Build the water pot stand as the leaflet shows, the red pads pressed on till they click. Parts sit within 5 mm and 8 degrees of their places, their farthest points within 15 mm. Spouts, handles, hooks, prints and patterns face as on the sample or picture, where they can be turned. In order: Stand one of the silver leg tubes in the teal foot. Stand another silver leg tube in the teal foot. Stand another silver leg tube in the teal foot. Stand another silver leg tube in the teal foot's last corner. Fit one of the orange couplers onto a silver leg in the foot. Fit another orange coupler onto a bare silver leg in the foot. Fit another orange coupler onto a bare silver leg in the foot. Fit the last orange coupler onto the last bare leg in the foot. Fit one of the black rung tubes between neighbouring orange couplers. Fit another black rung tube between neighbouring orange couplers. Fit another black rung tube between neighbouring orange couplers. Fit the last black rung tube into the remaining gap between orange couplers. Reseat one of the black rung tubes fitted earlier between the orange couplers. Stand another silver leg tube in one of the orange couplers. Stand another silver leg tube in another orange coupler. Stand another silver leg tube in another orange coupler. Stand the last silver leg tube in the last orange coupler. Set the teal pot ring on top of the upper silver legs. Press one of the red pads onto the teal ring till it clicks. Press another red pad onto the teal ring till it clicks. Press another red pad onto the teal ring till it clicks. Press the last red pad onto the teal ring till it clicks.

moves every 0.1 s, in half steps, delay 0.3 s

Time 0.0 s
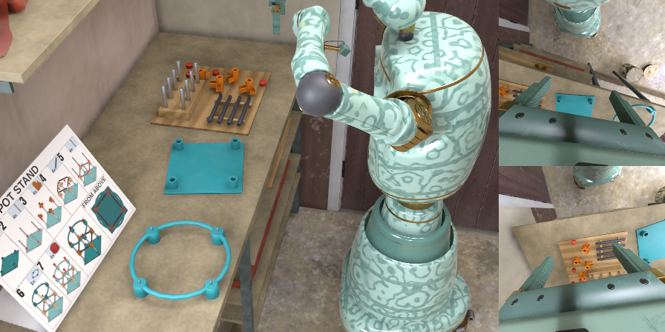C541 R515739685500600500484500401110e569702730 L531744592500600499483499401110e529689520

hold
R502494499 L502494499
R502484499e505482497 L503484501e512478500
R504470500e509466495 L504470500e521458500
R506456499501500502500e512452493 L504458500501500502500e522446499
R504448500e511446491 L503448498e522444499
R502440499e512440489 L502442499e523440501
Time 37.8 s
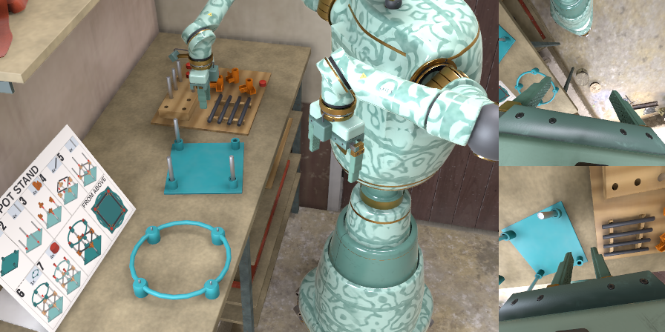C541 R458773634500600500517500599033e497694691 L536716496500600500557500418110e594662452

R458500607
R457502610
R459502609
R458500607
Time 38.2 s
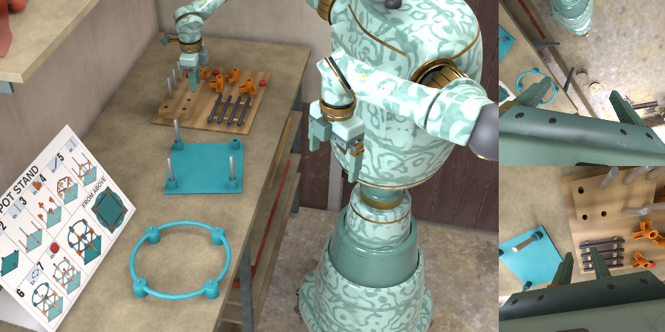C541 R449773657501600500517500599033e505695697 L536716496500600500557500418110e594662452

R457500605501500502500e486498492
R459502602e478494485
R461502593
R471504567
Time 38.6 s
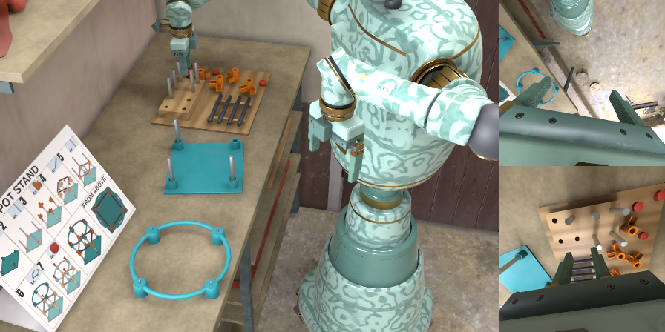C541 R440773680501600500517500599033e507696699 L536716496500600500557500418110e594662452

R482508540
R491508517
R495504507
hold
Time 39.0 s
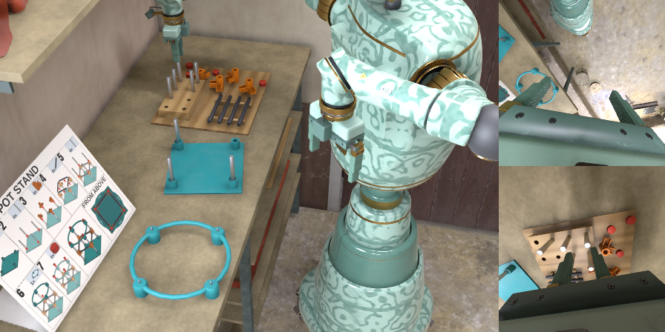C541 R433774699500600500517500599033e502696695 L536716496500600500557500418110e594663452

hold
hold
R503510501
R504524502
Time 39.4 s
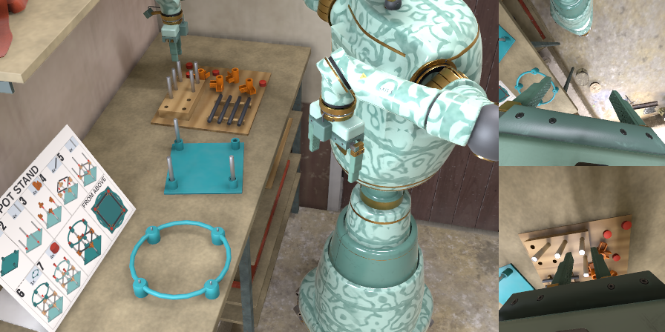C541 R432775702500600500516500599033e500697694 L536716496500600500557500418110e594662452

R503536501
R502538499498500501500
R500534500
R501526502
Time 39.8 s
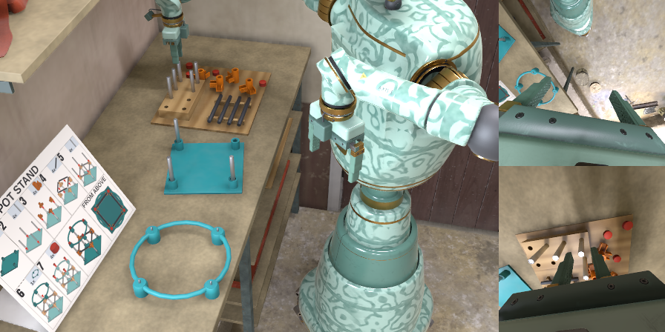C541 R432778702500600500517500599033e500698693 L536716496500600500557500418110e594662452

R501516502
hold
hold
R502498499500500500466
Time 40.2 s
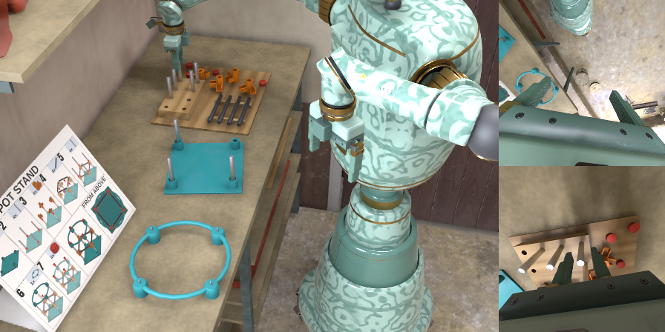C541 R432785702500600500516500599033e498701692 L536716496500600500557500418110e594662452

hold
hold
hold
R500496500
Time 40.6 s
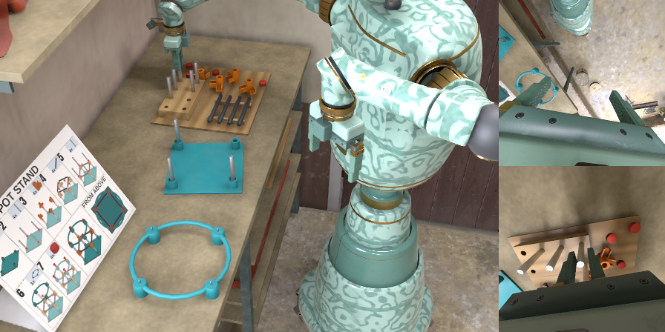C541 R433785702500600500516501599012e498701692 L536716496500600500557500418110e594662452

R500482500
R500466500
R502452499
R503440501
R504426495
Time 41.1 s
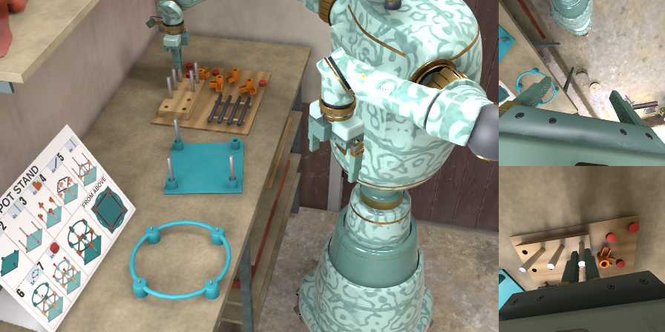C541 R432783702500600500516500599011e499700692 L536716496500600500557500418110e594663452

R507412492
R515402478
R525404463
R538422441
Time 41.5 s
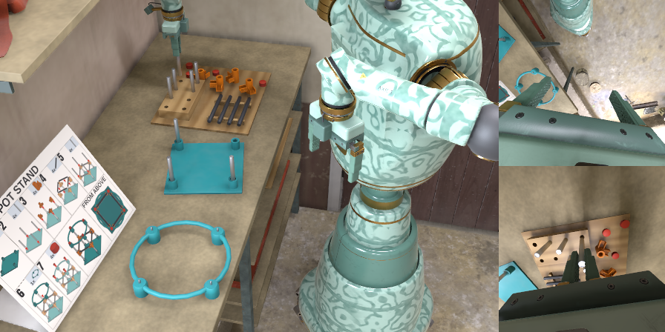C541 R433770701499600500517501599011e502696695 L536716496500600500557499418110e594662452

R549444424
R555472411
R558494405
R562512403
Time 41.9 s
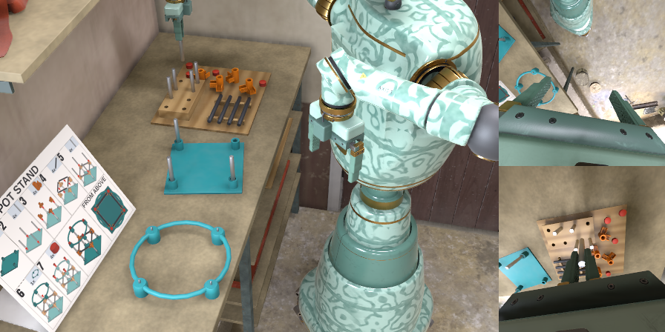C541 R438752692499600500517500599011e510693701 L536716496500600500557499418110e594662452

R561522405
R561528405499500498500
R559532406
R559538406
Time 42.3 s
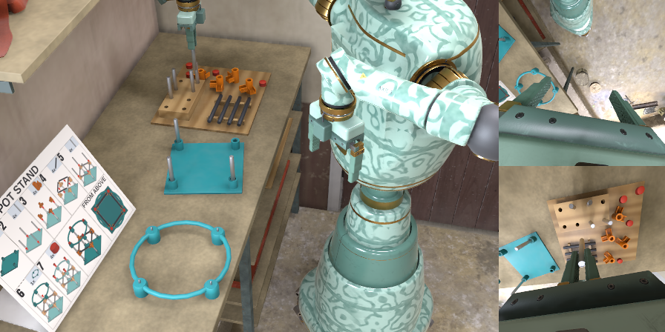C541 R450751673499600500517500599011e516695704 L536716496500600500557499418110e594662452

R556542408
R556542408e466486480 Le502500499
R557542410
R557542410
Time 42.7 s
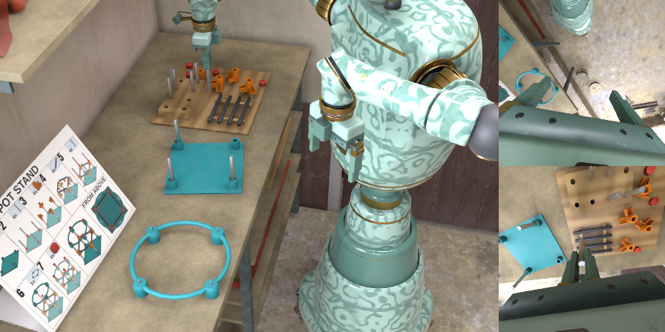C541 R462758654499600500517500599011e515696704 L536716496500600500557499418110e594662452

R559544409499500498500
R554540414
R550536423
R538528441
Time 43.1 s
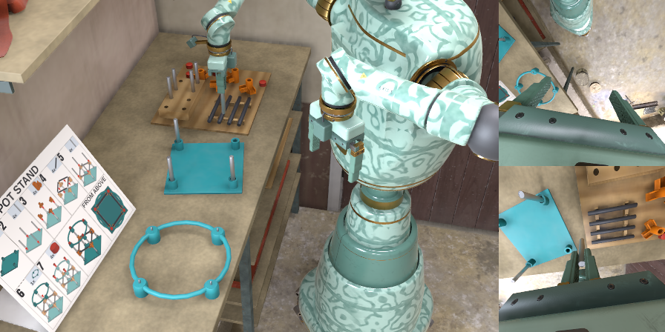C541 R473767635499600500517500599011e506693699 L536716496500600500557499418110e594662452

R527518462
R514510480
hold
R503502498
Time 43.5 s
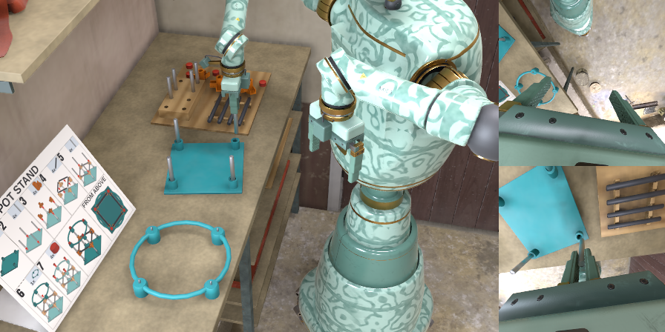C541 R481774621499600500517500599011e495693689 L536716496500600500557499418110e594662452

R502500499
hold
hold
hold
R492506502
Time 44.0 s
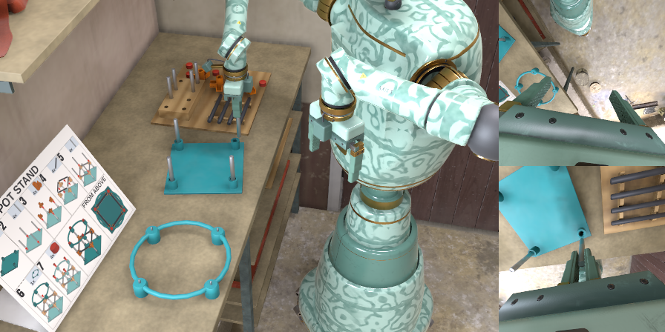C541 R482775619500600500517500599011e493694687 L536716496500600500557500418110e594662452

R484516504503500501500
R486520503
R492520502
R497516502
R498514501e496498498
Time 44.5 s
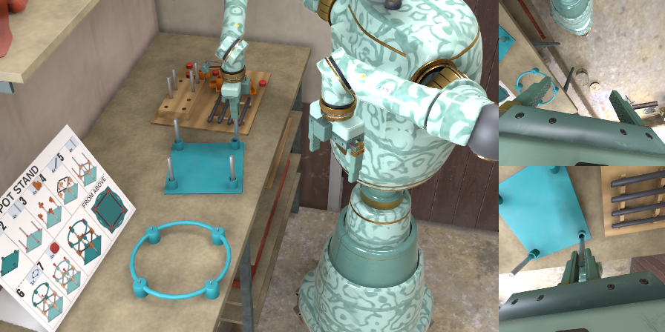C541 R480777620500600501517499599011e493694686 L536716496500600500557500418110e594662452

R500516500
R502520499
R502526499
R503530501
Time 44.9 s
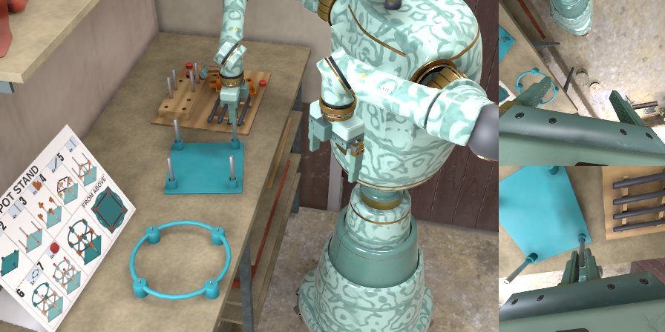C541 R479780620499600501517499599011e492695685 L536716496500600500557500418110e594662452

R501530502
R501530502
R503528501
R502526499
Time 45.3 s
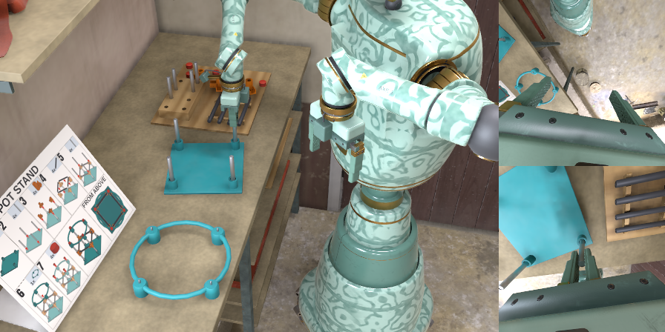C541 R479784620499600501517499599011e491696683 L536716496500600500557500418110e594662452

hold
R500516500
hold
hold
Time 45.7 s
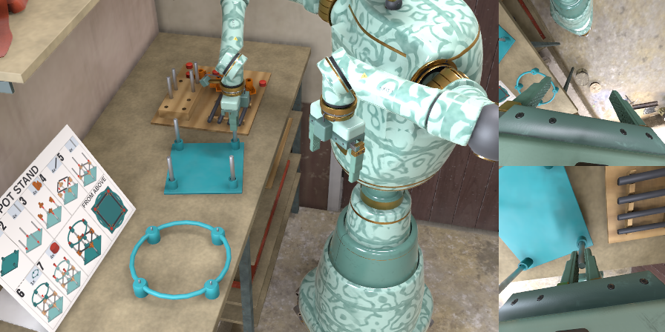C541 R480788620499600501517499599012e490698683 L537716496500600500557500418110e594663452

R500504500
R500500500
R500498500
R502498499498500501522
hold
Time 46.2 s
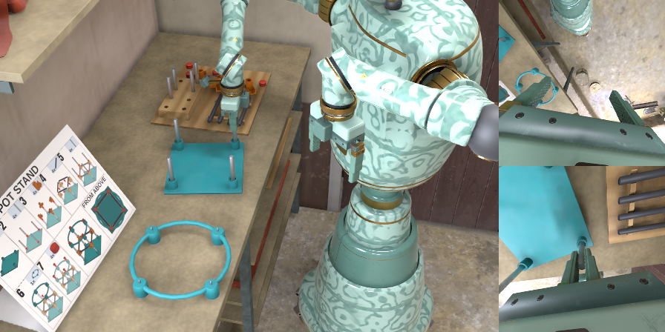C541 R480788620499600501517499599011e490698682 L536716496500600500557500418110e594663452

hold
hold
R501496502
R501482502
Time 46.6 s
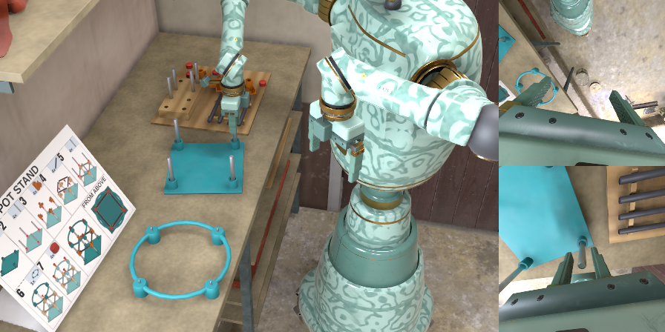C541 R480788620499600501517500599033e490698683 L536716496500600500557500418110e594663452

R500466500
R500452500500498500500
R499444505500494500510
R497450532498482501500
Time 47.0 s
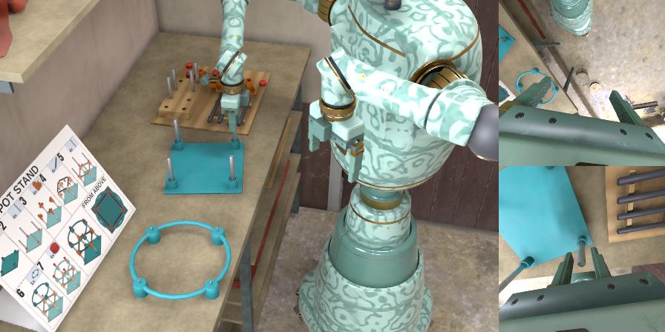C541 R480785620499600500517500599033e491697683 L536716496500600500557500418110e594663452

R495464560499470503500
R492488587498464504500
R488506599498462504500
R488518604499462505500
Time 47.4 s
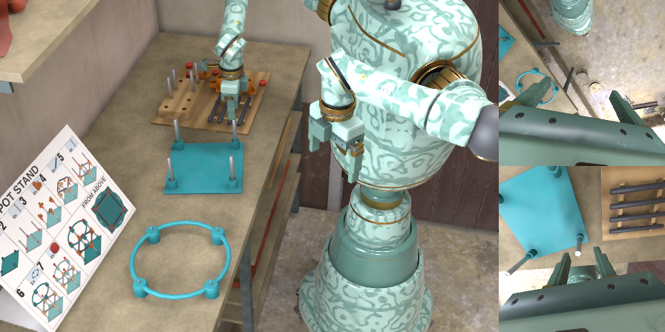C541 R479775624498600499508501600043e495694688 L536716496500600500557500418110e594663452

R486518605499460505500
R488518604499460505500
R488518604499462505500e582512534
R485520607499460505500
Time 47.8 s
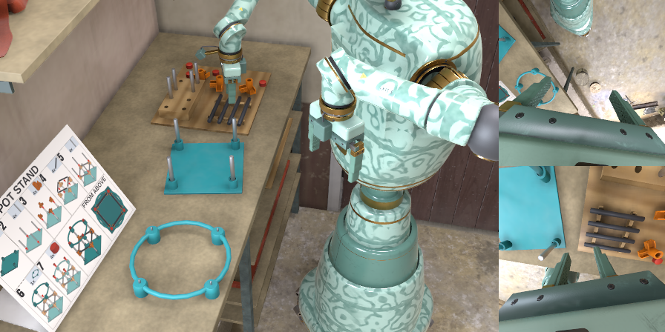C541 R477776645496600497481502598043e513698703 L536716496500600500557500418110e594663452

R482518605499460505500
R476518603499460505500
R471518599499460505500
R464518599499460505500e507504501
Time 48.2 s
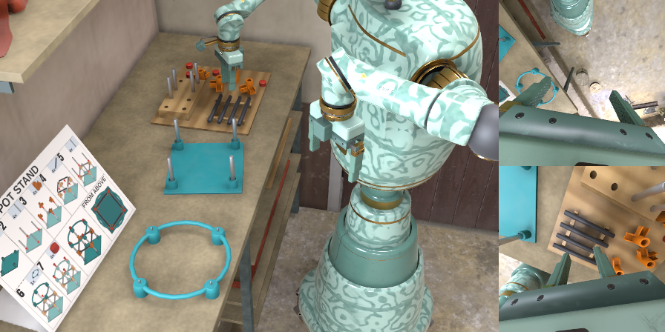C541 R474780667494600493454503589043e531701710 L536716496500600500557500418110e594662452

R457518594497460506500
R445518589497460506500
R434516582499460505500
R430516572499462505500
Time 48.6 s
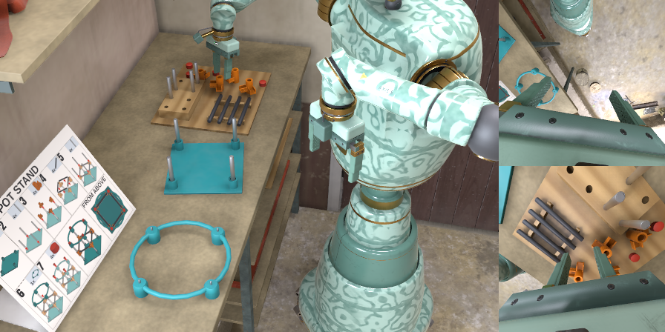C541 R468784687493599489431503573043e536701712 L536716496500600500557500418110e594662452

R433516564499466505500
R449514548500474504500
R467512528502482503500
R486510512
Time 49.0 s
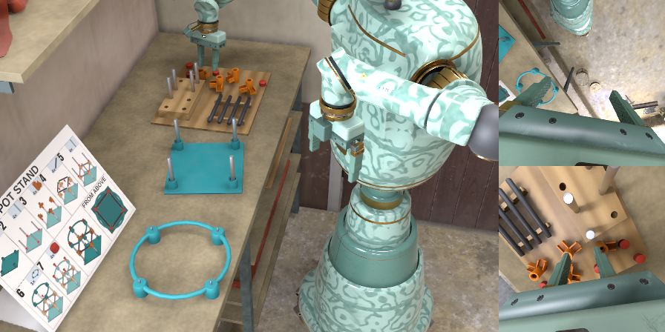C541 R455787704493599485414502551043e525700709 L536716496500600500557500418110e594663452

R496506505501496502500
hold
R500500500
hold
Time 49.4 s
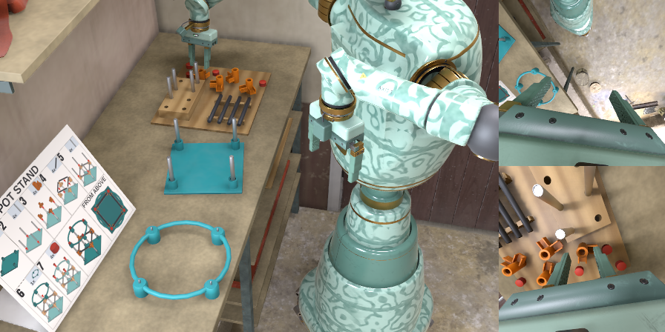C541 R449790710493599484409500542043e515700704 L536716496500600500557500418110e594663452

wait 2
R502508499
R502518499500498500500
R502526499500496500500
R500530500500496500500
R502526499498496501500
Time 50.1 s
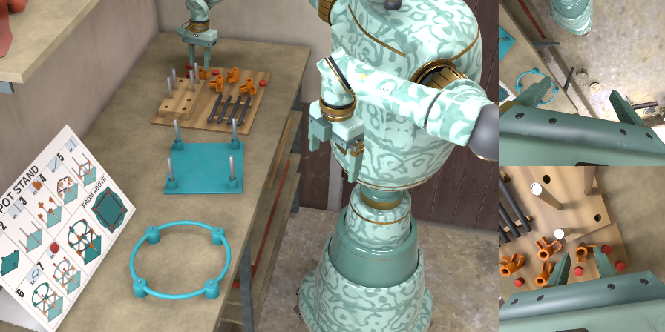C541 R449791710493599485409500541043e514700703 L536716496500600500557500418110e594662452

R502520499
hold
hold
hold
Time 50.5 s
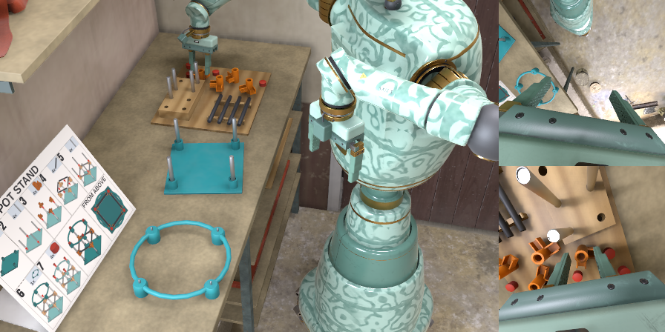C541 R449796709494598484408500538043e511702701 L536716496500600500557500418110e594663452

R500500500500500500460
R500500500500500500460
R500500500500500500471
hold
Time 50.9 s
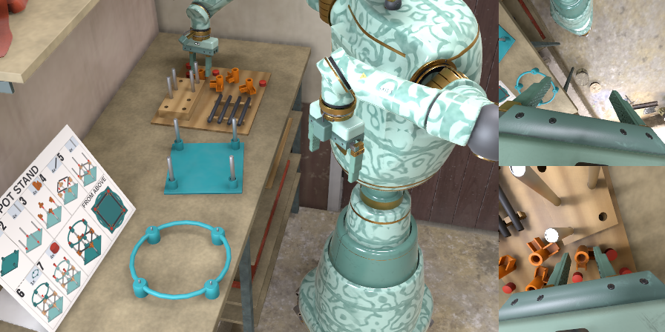C541 R449798709493598484408500538043e510702701 L536716496500600500557500418110e594663452

R500490500
R500474500500502500500
R500448500500506500500
R502420499500512500500
R501402495500516500500
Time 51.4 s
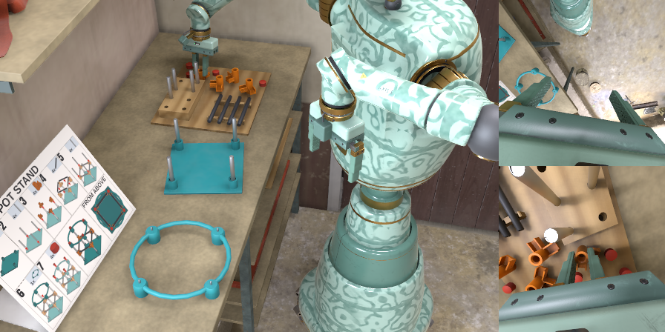C541 R449797709493598484408500538022e510702701 L536716496500600500557500418110e594663452

R499394487500518500500
R499394470499520498500
R497400451499520498500
R494416430501520497500
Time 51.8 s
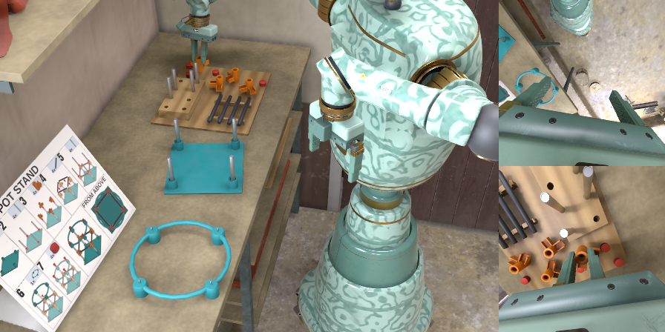C541 R449783709492598484411500545022e519699706 L536716496500600500557500418110e594662452

R492438410501518497500
R492460397499518498500
R492480389500518500500
R493496387500520500500
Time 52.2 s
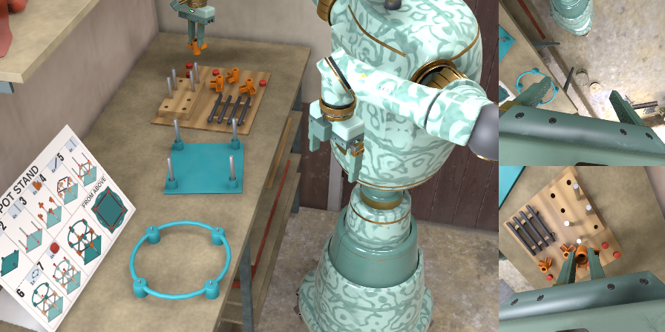C541 R448763700490598486418500558022e526699709 L536716496500600500557499418110e594662452

R493504387498520501500
R492508389497520499500
R490510390497518499500
R492510389500518500500
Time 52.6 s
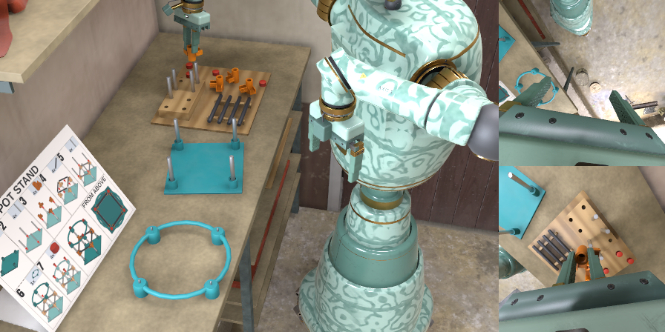C541 R446757678488599488427499568022e521697707 L536716496500600500557499418110e594662452

R492510389500520500500e435488459
R492508389500520500500
R490508390498520501500
R492510389498520501500
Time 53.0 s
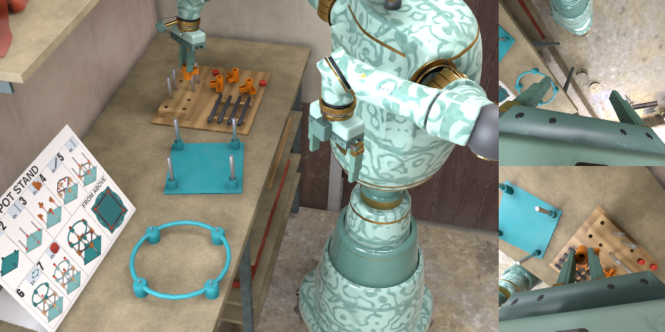C541 R444760654487599489437500577022e511696701 L536716496500600500557499418110e594662452

R492508389500518500500
R492508389500518500500
R492508389500520500500
R492510389498520501500
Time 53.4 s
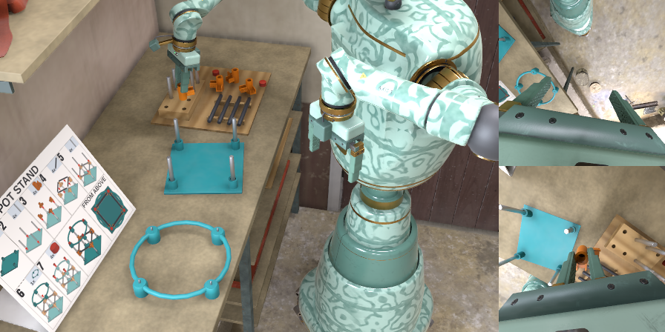C541 R442762631485598491448500586022e497694690 L536716496500600500557499418110e594662452

R490508390498518501500
R491508395498518501500
R493508398500518500500
R494506416500514500500
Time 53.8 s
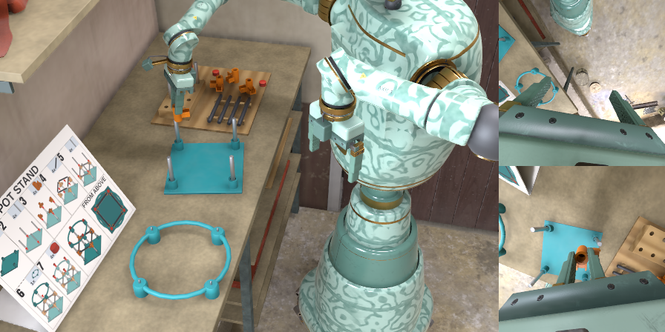C541 R440764608484599494461500592022e484695673 L536716496500600500557499418110e594662452

R496502445498510501500
R499502470498506501500e494496473
R499502487
hold
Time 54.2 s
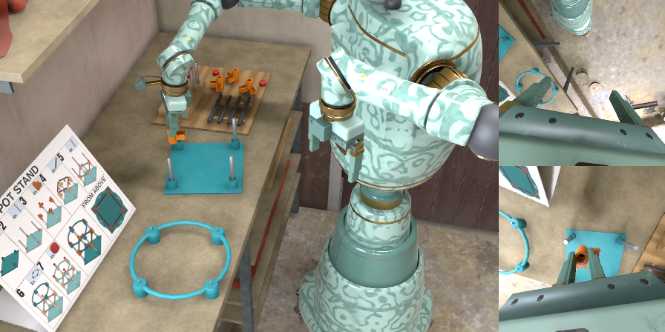C541 R438766587484599496472500596022e477697655 L536716496500600500557499418110e594662452

R499498498
hold
hold
hold
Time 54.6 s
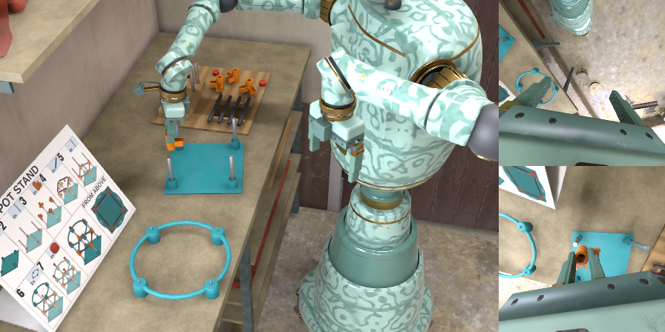C541 R438766583483598495475500597022e476697651 L536716496500600500557500418110e594662452

hold
R498504492500502500500
R495510482
R494516478501502502500
R494518481499502503500
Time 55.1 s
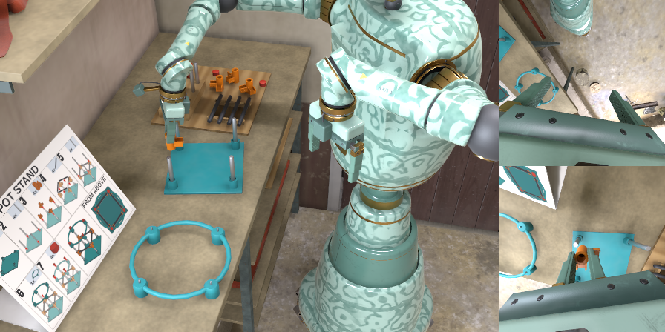C541 R437766583483598495475500597022e476697650 L536716496500600500557500418110e594662452

R496516489
R498512497
R500512500
R500516500
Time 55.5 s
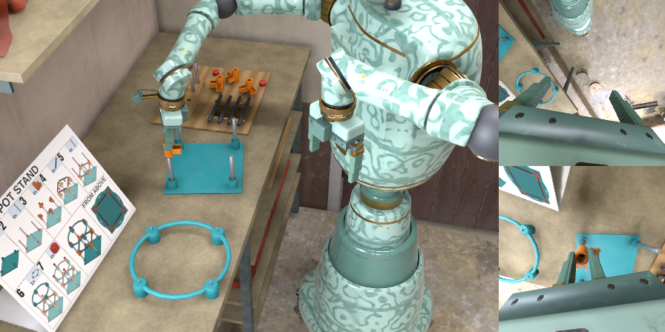C541 R436770579483598496476500597022e475699646 L536716496500600500557500418110e594662452

R500518500
R502524499
R500530500
R501534502
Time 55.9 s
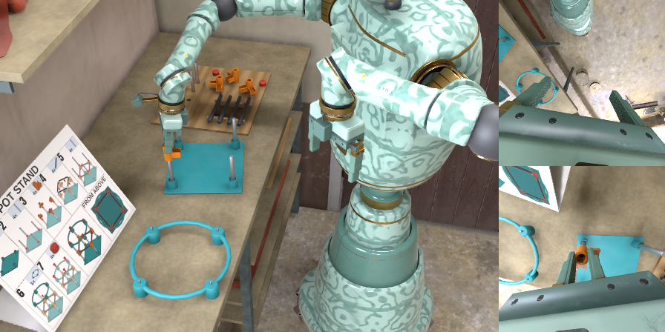C541 R436772578482598495476500597022e475700645 L536716496500600500557500418110e594662452

R499534503
R499532503
R499526503
hold
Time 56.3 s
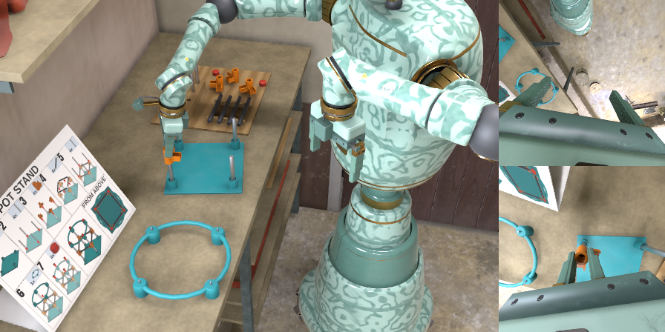C541 R436775578481598495476501597021e475702645 L537716496500600500557500418110e594662452

hold
R501510502
R501504502
R501502502501496497500
R501502502502490499500
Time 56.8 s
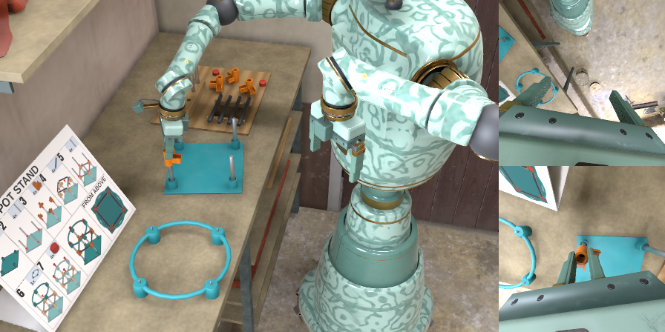C541 R436777578482598495476500597021e475703644 L537716496500600500557500418110e594663452

R503502501500486500500
R503502501500486500500
R501506502
R500510500
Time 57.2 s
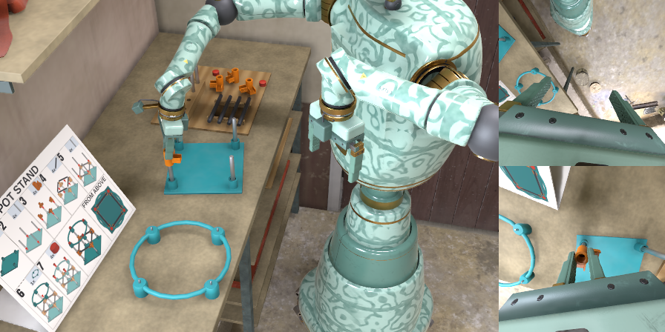C541 R436777578482598495472500596021e475703644 L536716496500600500557500418110e594663452

R500514500
R501518502
R501520502
hold
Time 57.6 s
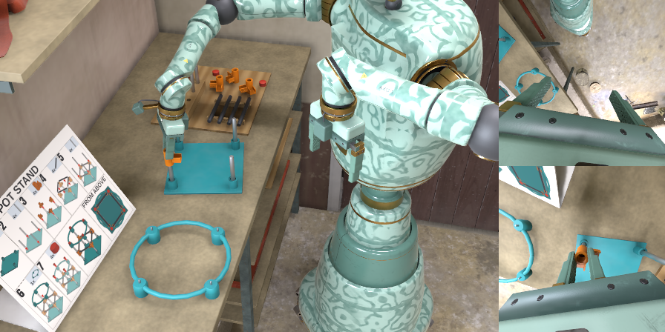C541 R436777578482598494468500595021e475703645 L537716496500600500557500418110e594662452

hold
R501508502
R501500502
R501498502
R501498502501500497523
hold
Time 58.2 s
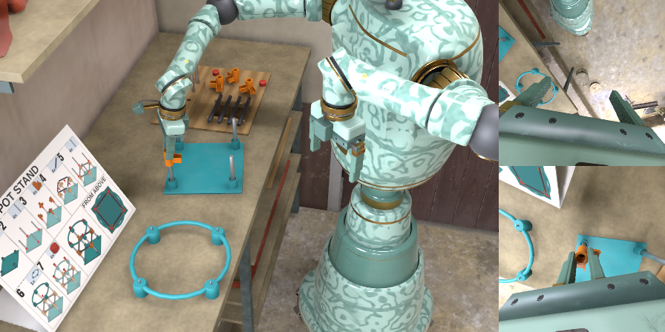C541 R436777578482598494467500595021e475703645 L537716496500600500557500418110e594663452

R501498502500500500500
R500498500
R500496500
R500484500
